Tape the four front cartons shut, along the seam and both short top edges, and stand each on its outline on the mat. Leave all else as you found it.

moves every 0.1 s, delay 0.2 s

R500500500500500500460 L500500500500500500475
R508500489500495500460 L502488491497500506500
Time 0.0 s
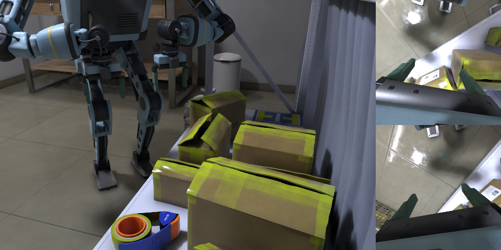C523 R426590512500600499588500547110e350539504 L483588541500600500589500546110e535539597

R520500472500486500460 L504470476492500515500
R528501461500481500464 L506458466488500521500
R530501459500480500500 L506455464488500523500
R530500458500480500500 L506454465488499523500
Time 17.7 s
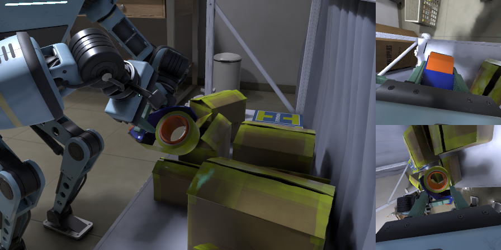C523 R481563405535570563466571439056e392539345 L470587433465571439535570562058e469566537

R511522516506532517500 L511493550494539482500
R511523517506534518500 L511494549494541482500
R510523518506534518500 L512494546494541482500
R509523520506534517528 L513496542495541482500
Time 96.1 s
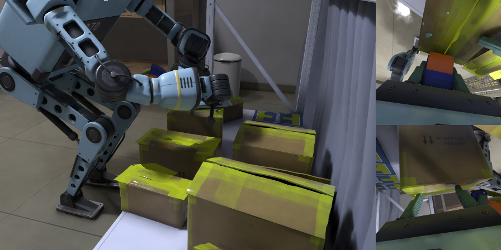C523 R513602517484562577402500480080e448560458 L482595532460592498506501400058e497554607

L500498516503472493500
L500500514503473494500
L502500512503472495500
L504500510503471497500
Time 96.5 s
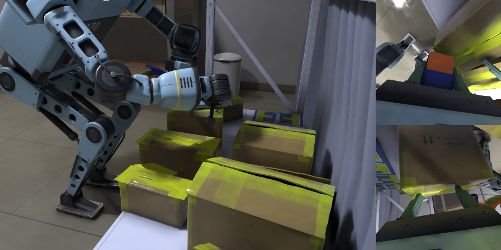C523 R513602517484562577402500480080e448560458 L482593539477597488549501413058e494556620

L505501509502469498500
L506501508502468499500
L506501507501469500500
L506502507501469500500
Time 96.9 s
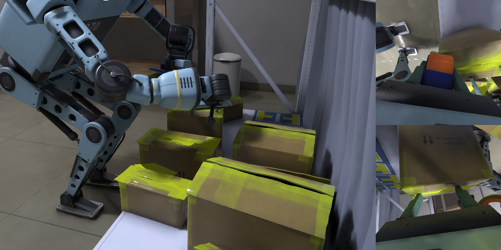C523 R513602517484562577402500480080e448560458 L484594544489598484583500444058e490559626

L506502506501471500500
L504501503500483500500
L501500501500495500500
hold
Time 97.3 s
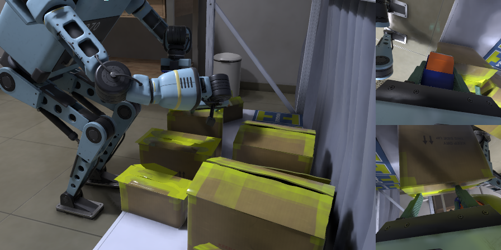C523 R513602517484562577402500480080e448560458 L486594546497598483599501485058e485562629

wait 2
L500500499499500500500
L500504500
L499511502
L499515502
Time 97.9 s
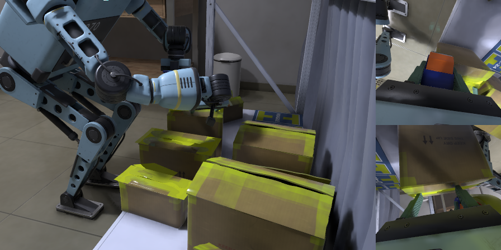C523 R513602517484562577402500480080e448560458 L486594546497598483599500486058e485563630

L500514501
L500509494
L498508485
L497508479
